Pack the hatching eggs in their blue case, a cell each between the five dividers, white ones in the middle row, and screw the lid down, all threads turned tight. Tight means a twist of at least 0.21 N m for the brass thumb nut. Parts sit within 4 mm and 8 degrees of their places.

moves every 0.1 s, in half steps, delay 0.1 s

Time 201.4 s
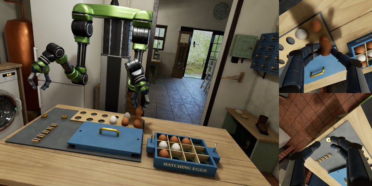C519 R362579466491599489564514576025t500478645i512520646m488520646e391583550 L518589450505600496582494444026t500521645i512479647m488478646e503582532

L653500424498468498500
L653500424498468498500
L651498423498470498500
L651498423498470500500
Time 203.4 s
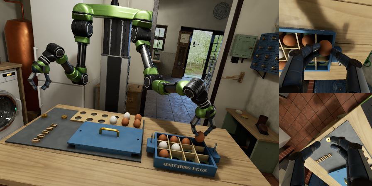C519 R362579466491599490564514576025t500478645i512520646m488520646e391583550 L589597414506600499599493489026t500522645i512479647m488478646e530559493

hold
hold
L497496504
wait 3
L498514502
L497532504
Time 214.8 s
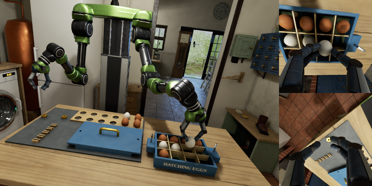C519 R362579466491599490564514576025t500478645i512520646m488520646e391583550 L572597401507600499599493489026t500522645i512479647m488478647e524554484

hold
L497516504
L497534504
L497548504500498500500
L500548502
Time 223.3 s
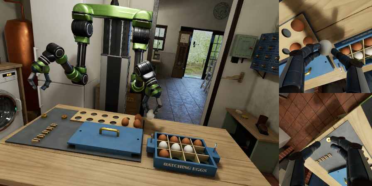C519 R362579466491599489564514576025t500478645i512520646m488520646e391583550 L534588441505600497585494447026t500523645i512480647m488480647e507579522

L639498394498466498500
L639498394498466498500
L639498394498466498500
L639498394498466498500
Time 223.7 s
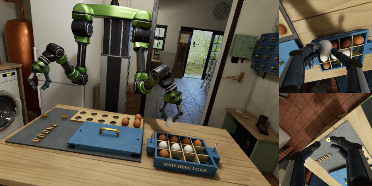C519 R362579466491599489564514576025t500478645i512520646m488520646e391583550 L557588423506600498593494465026t500523645i512480647m488480647e517570503

L636500396498466500500
L627506402498468500500
L612518414496472497500
L579534440496480497500
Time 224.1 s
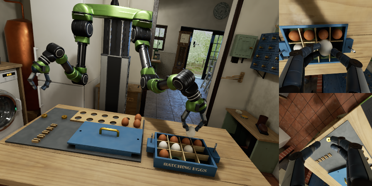C519 R362579466491599489564514576025t500478645i512520646m488520646e391583550 L579589406506600500598494483026t500523645i512480647m488480647e529553485

L545546466
L517540485
hold
hold
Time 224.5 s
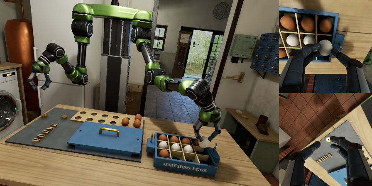C519 R362579466491599489564514576025t500478645i512520646m488520646e391583550 L587596399506600499599494489026t500523645i512480647m488480647e532547481

L498500502
hold
hold
hold
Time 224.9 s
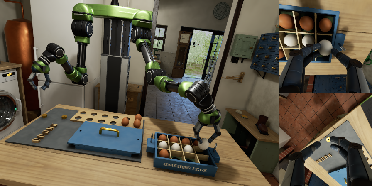C519 R362579466491599490564514576025t500478645i512520646m488520646e391583550 L587597399507600499599493489026t500523645i512480647m488480647e532547481

hold
hold
L495496503
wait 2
L498496502
hold
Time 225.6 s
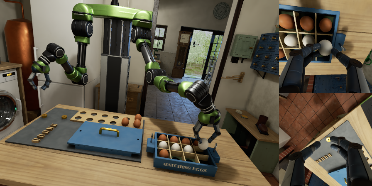C519 R362579466491599490564514576025t500478645i512520646m488520646e391583550 L587596399507600499599493489026t500523645i512480647m488480647e532548481

hold
L498514502
L498534502
L498548502
L500550502502498500500
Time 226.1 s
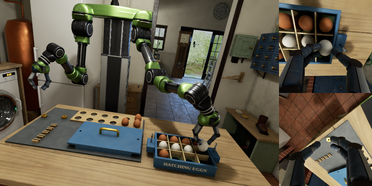C519 R362579466491599489564514576025t500478645i512520646m488520646e391583550 L587601399507600499599493489026t500522645i512480647m488480647e531547481

L500544502
L499536504
L497522504
L497510504
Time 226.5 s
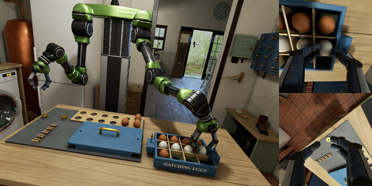C519 R362579466491599490564514576025t500478645i512520646m488520646e391583550 L587608399507600500599493490026t500522645i512480647m488480647e532546480

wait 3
L500500502t500496499i500503499m500503499
Lt500501500i500501500m500501500
Lt500502500i500498500m500498500
L499496504t500503500i500497500m500497500
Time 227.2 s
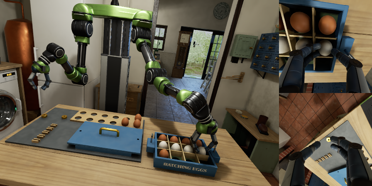C519 R362579466491599489564514576025t500478645i512520646m488520646e391583550 L587609399507600500599493490027t500523645i512479647m488479647e532546480

L499476504
L497452504
L488422508498502500500i500499500m500499500
L475402515500504500500i500499500
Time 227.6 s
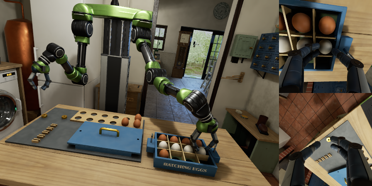C519 R362579466491599490564514576025t500478645i512520646m488520646e391583550 L587604399507600500599493490032t500525645i512476647m488476647e531547481

L447402532500508500500
L419416548500512500500
L394442563500518500500
L376462572502520500500
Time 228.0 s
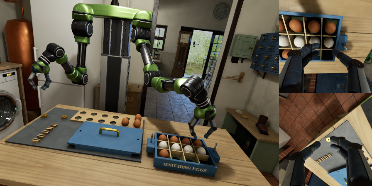C519 R362579466491599490564514576025t500478645i512520646m488520646e391583550 L578589404507600498599493485033t500526645i512476647m488476647e525557488

L367480578502522500500
L362490581502522500500
L360496583502522502500
L359498585502522502500
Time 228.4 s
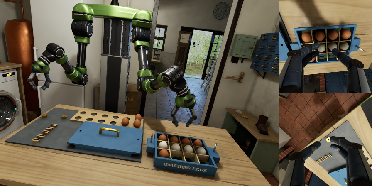C519 R362579466491599490564514576025t500478645i512520646m488520646e391583550 L560586415508600498596492475033t500526645i512476647m488476647e517566497

L359500585502522502500
L359500585502522500500
L358500582502522500500
L360500583502522500500
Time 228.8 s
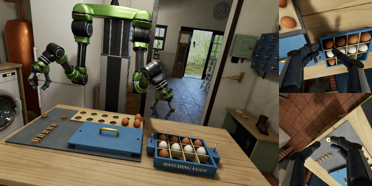C519 R362579466491599490564514576025t500478645i512520646m488520646e391583550 L534586430507600497592492461033t500526645i512476647m488476647e505576514

L362504581502522502500
L369506579502522502500
L376514574502520502500
L385522567502518500500
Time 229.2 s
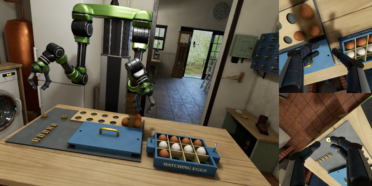C519 R362579466491599490564514576025t500478645i512520646m488520646e391583550 L511586443506600496586492450033t500526645i512476647m488476647e499580526

L401536558502516500500
L421548548502514500500
L449558533
L472558519
